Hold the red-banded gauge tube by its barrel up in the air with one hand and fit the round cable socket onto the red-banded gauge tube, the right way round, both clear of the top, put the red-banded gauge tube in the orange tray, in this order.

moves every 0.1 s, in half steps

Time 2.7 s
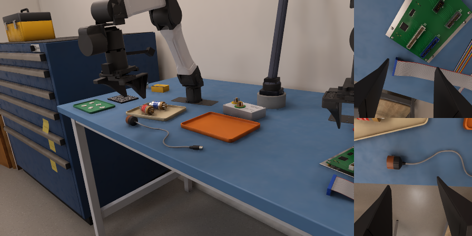C519 R465553453502600503581500441075 L585555366501600502581500441075

R500500500500500500479 L500500500500500500479
R498500501500498500500 L495500503501504502500
R499502503500492500500 L485500509500510504500
R498504504500486500500 L472498519501518509500
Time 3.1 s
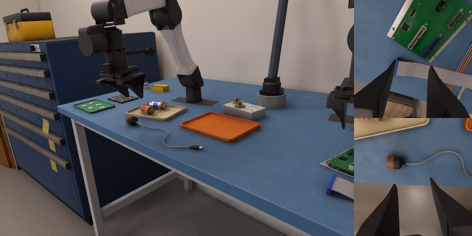C519 R465553453502600503582500443054 L583555367500600503578502438054

R495504508500480500500 L456498528501526513500
R495504508498476501500 L444496536502530515500
R493504509498474501500 L438496540501534518500
R493506509498472501500 L433494545501536518500
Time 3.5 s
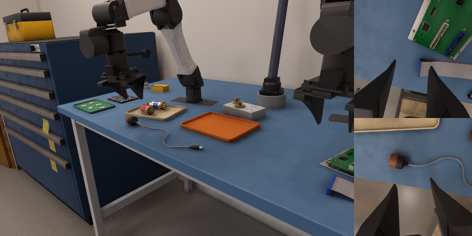C519 R464555455502600503590499456054 L573555373491599505564510424054

R492506510498472501500 L430494547500538519500
R493506511498472501500 L428494548500538519500
R495504510498470501500 L426492547501538521500
R493504509498470501500 L424492548501538521500
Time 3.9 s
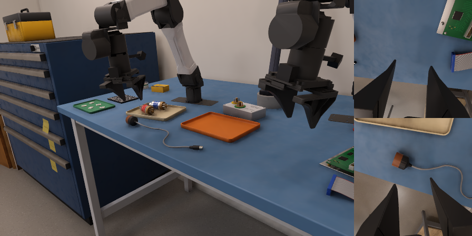C519 R463556456502600502597499474054 L560555382481598510542517411054

R490506511498472501500 L421494547501538521500
R492506510500472500500 L421498547500538519500
R493506511501472502500 L424502548500538519500
R492506510499472503500 L424502548500538519500
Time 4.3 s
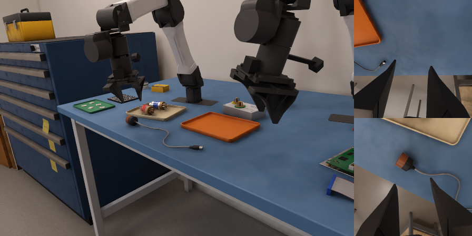C519 R461558458501600503600499492054 L546554391472595515517521404054

R491508512498472501500 L427500549500536519500
R492508510498472501500 L427500546501538521500
R492508510498470501500 L429500545501538521500
R492508510498472501500 L431502544501538521500
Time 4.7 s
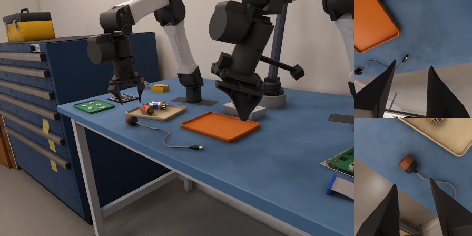C519 R460560460501600502599499511054 L533554400465591523491521403054

R492508510498472501500 L434502542499538522500
R492508510498472501500 L438502540499538522500
R492508510498472501500 L441502538499538522500
R493508509498472501500 L444504536500538523500
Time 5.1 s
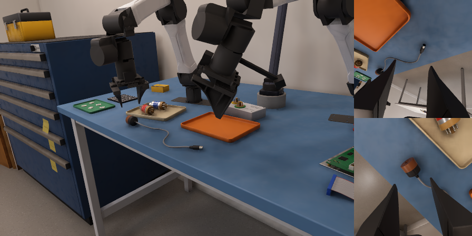C519 R459561462500600502596499529054 L522554407459586532465518408054

R494510506499472503500 L451504534500536523500
R495510508499472503500 L455504529500536523500
R493510509500472500500 L460506526500536523500
R496508505500472500500 L467508522500536523500
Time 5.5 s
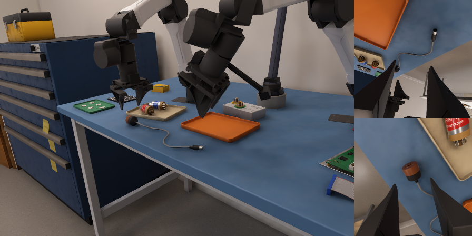C519 R458564463500600502589499546054 L515555412456579542443511419054

R497508502498474501500 L474508518500536523500
R498506504498478501500 L480508514501532521500
R499506503498480501500 L488510514500528516500
R497504502498484501500 L494510513500522512500
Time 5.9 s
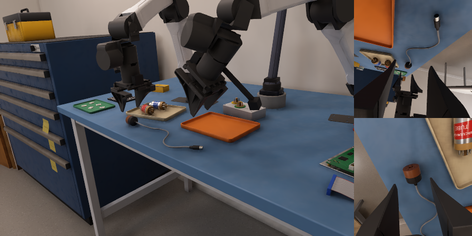C519 R458565463500600501581500558054 L511555414454574550428502431054

R498504501501488502500 L497510507501516509500
R498502501501492502500
hold
hold
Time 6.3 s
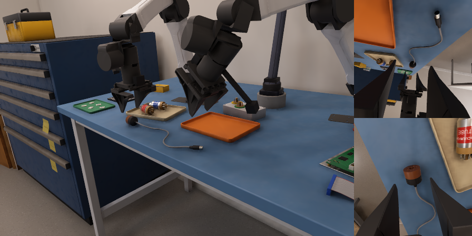C519 R458566463499600502579500561054 L511556415455572552424500435054

L500508500
L500508500
R497514499497500499500
R497538499
R498556501
R499564503499500498500
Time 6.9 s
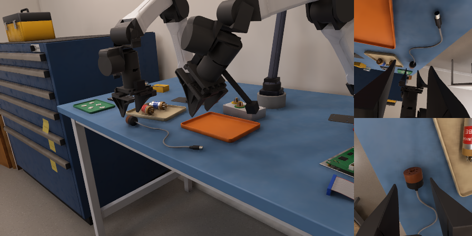C519 R457571463499600500579500561054 L511556415455572552424500435054

R499552503
R498532501
R500514500
hold
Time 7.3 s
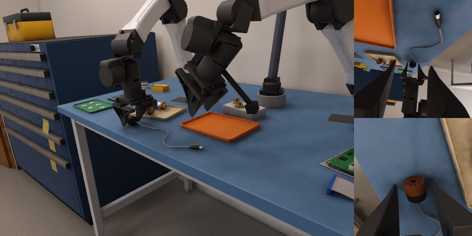C519 R457577463499600500579501561054 L511556415455572552424500435054

hold
R500506504501500497460
R502506503501500497460
R501506502500500500460
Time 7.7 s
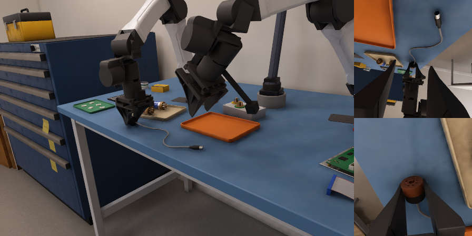C519 R457577463500600500579500561031 L511556415455572552424500435054

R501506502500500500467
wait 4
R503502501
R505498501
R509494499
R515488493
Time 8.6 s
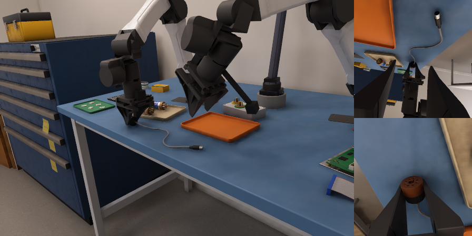C519 R458577463500600500579500561031 L511556415455572552424500435054

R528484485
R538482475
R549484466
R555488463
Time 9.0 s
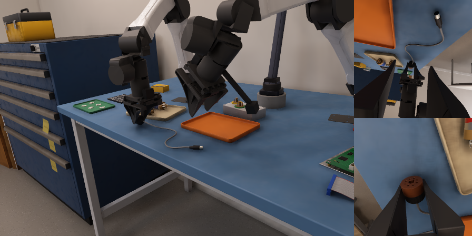C519 R466575458500600500579500561032 L511556415455572552424500435054

R559494462
R557498463
R551502469
R541506475
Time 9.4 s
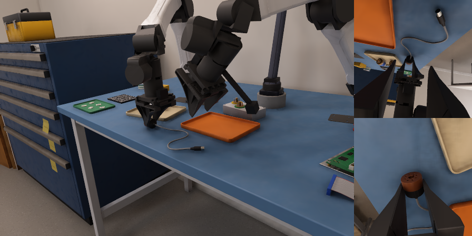C519 R475575453500600499579500561031 L511556415455572552424500435054

R532510479
R525514483
R519518489
R515522491
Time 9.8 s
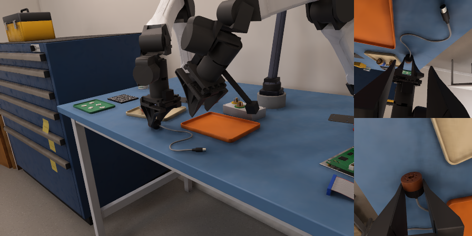C519 R479575450498600500579502561031 L511556415455572552424500435054

R513524490
R513526490
hold
hold
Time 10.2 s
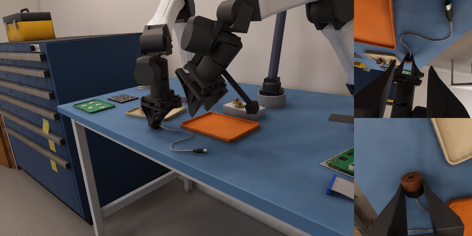C519 R479575450497600500579502561031 L511556415455572552424500435054

hold
hold
hold
hold
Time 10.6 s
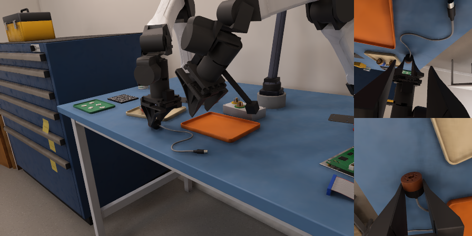C519 R479575450497600500579502561031 L511556415455572552424500435054

hold
hold
hold
hold
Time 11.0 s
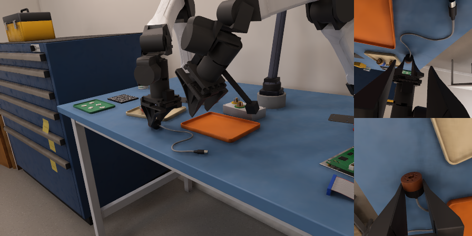C519 R479575450497600500579502561031 L511556415455572552424500435054

R513528490500498493517
R513526490
R509520492
R505508490
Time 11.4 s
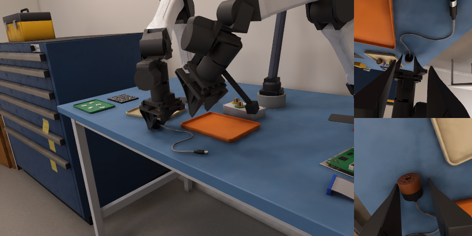C519 R480578450500600501579500561048 L511556415455572552424500435054

R506494494
R503466501
R498438515495498499500
R491420536491498496500
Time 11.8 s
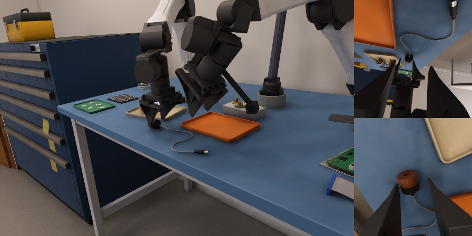C519 R480571453500600500579499562048 L511556415455572552424500435054

R480420563486500492500
R471436587483500487500
R471456604481500484500 L493508509
R472474613480500482500 L483512522
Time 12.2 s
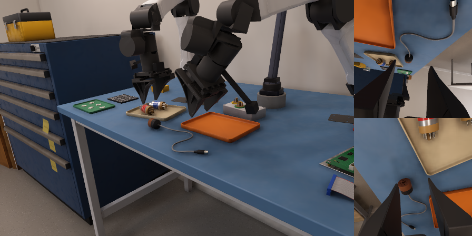C519 R474560469508599489579501561048 L510556416455572553424500435054

R474488611480500482500 L471514534
R475502602480498482500 L462516549500502500500
R480512584481498484500 L454516556
R487520564479500485500 L452516559
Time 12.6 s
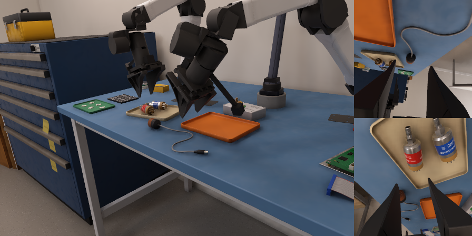C519 R469560487519595476579500562048 L504559424456572553423500436054

R493520544483500487500 L451516558
R497518523487500489500 L451516558
R499512510491500493500 L452518557
L453518558
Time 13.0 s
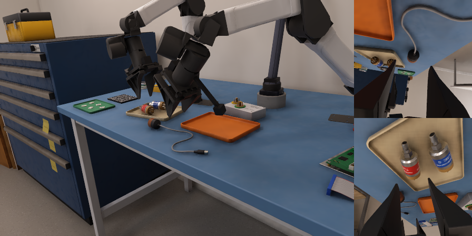C519 R468563491524592469578501562048 L495562435455572553424500436054

L461516551
L468512540
L482510525
L491506512
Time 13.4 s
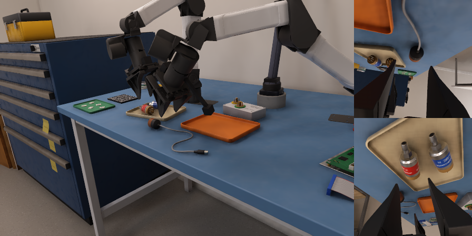C519 R468563491524592469578501562048 L490563442455572553423500436054

hold
L499504503
hold
R500506500 L494508506500498500500
R500510500 L486510515497498502500
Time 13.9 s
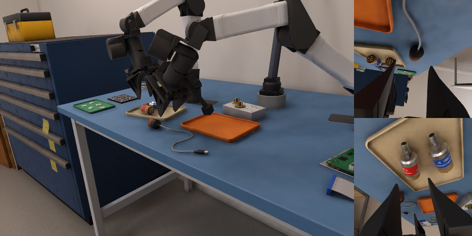C519 R468564491524592469578501562048 L489563442454571553424499435054

R500514500 L475514524496498505500
R499518498499502498500 L467520534492498507500
R499522498 L461524535492498510500
R499526498 L460524534492498510500
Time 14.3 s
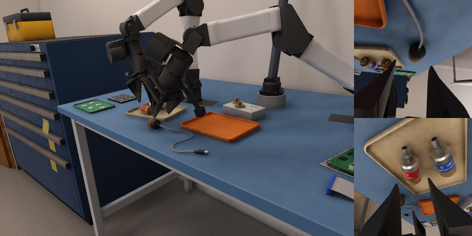C519 R468567491524592469579500562048 L483566448450571549425493435054

R500532500499502498500 L464528526493498511500
R498538501 L471532517493498509500
R500536500 L478536511495498508496
R500530500499500498500 L487534505
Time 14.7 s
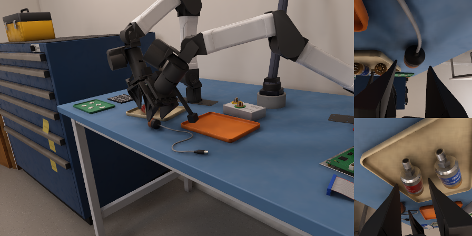C519 R467573491524592468579500561048 L478571451445570546426486434050

R500524500 L495534503
R502520499 L499528503
R502516499 L502524503
L499520503
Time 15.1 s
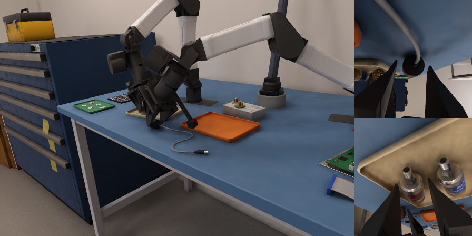C519 R467576491525592468579500561048 L477574451445570546426485434050

R502506499
hold
R503504501499502498460 L501508502499500498460
R502504499499500498460 L499510503499500498460
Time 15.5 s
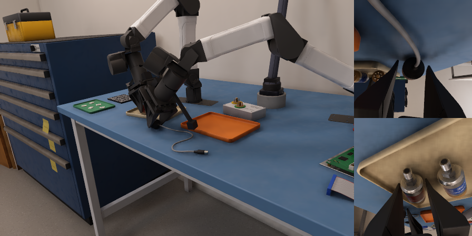C519 R467576490525591468579500561031 L478575451446570546426486434035

R502504499499500498461 L500508504499500498460
L499506503500500500490
R502504499500500500500 L501508502499500498490
L502510503499500498490
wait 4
R502490499 L507494500
R505474492 L512478497495500496500
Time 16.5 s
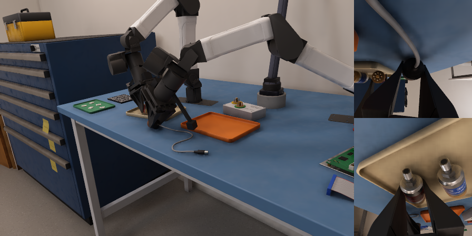C519 R467576490525591468579500561031 L477575451445570546426485434031

R511456479501500502500 L529456490484502493500
R519446461503498505500 L544436472474502492500
R531444442504498507500 L561420458467502492500
R541450429504498507500 L573416451465502493500
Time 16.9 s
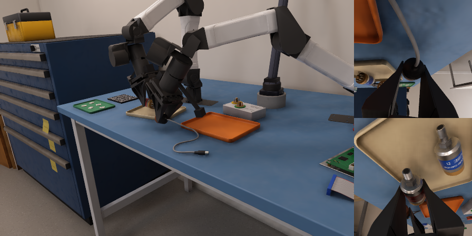C519 R470569486524592470579499562031 L484570448451578538425484436031

R551456418504498507500 L588422445463504492500
R558464414505498504500 L594436443464504491500
R556470415505498504500 L597450444465504488500
R551476418503498505500 L593460449467504487500
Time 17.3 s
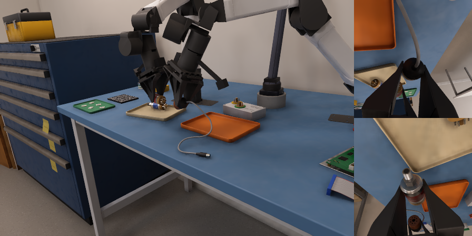C519 R481561469521594473578500563031 L502556435457589517422473444031

R538484435503498505500 L576470459472502489500
R527490456 L552476471480502493500
R513494476 L527484479489500497500
hold
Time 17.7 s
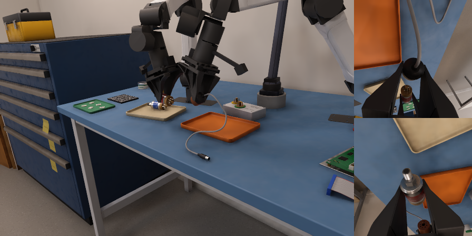C519 R487560460520595475577500563031 L512553429462592505420470448031

R500496493
hold
hold
hold
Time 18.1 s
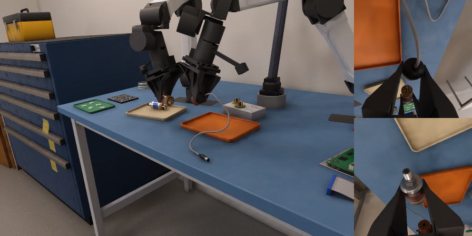C519 R487559459520595475577500563031 L513552429462593505420470448031

R512494493501500497500 L511490496496504509500
R527490491503502493500 L521486492497506518500
R547484488504504488500 L536484486497510530500
R561480489505506485500 L541480487497512537500
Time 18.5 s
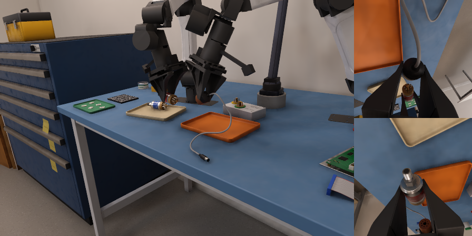C519 R492558458523594477578496563031 L516551428454589505421462452031

R573478486506506483500 L549484485496514540500
R580478485508506481500 L552486483496514540500
R581478484508506481500 L554490484496514540500
R579480483506504483500 L553490487498514539500
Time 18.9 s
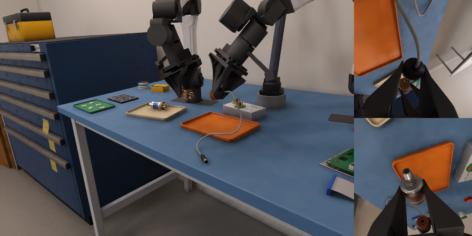C519 R506554456533592480579484559031 L526549425434574508430442459031

R576480483506504483500 L549490492498514539500
R575480481508506481500 L545488494496514540500
R568482480508506481500 L536488497496514540500
R560484480508506481500 L528488500496514540500
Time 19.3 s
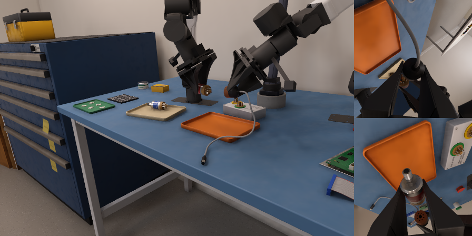C519 R519551452542589483579473555031 L534548424418556514443425466031

R546488484508504481500 L516488504497514537500
R535490484507504484500 L509488507497512534500
R522494487504504488500 L501490506498510527500
R514494489502502492500 L499490505498506520500
